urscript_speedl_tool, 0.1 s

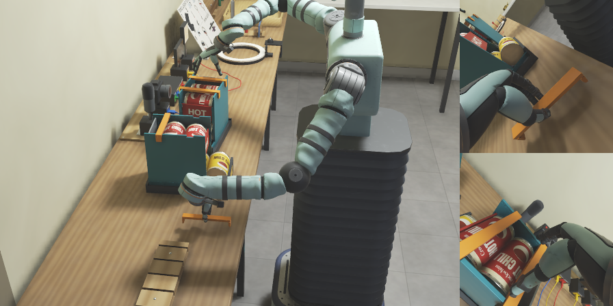R -92 906 2032, 0 100 0, -99 0 15, 81, tips 13 -10 103, 18 89 104, 3 90 105. L -82 1127 1426, 0 100 0, -15 0 -99, 16, tips 13 -24 104, 17 -52 105, 3 -52 105. Base. Camera 1177, 0 53 85, 100 1 0

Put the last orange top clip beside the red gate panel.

speedl(in_tool([0.000, 0.000, 0.000, 0.00, 0.00, 0.00]), a=5) # right
rq_move(0) # right
set_thumb([0.000, 0.000, 0.000]) # right
set_index([0.000, 0.000, 0.000]) # right
set_middle([0.000, 0.000, 0.000]) # right
speedl(in_tool([0.001, -0.006, -0.059, 0.00, 0.01, -0.13]), a=5) # left
rq_move(252) # left
set_thumb([0.000, 0.000, 0.000]) # left
set_index([0.000, 0.000, 0.000]) # left
set_middle([0.000, 0.000, 0.000]) # left
set_base([0.000, 0.000, 0.00])
